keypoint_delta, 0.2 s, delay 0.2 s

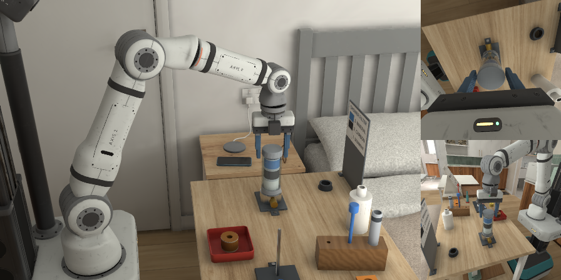R 157 668 1238, 1 100 0, 100 -1 1, 66. Camera 1612, -1 45 89, 100 3 0

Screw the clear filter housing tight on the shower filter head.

R500499501527500436472501561
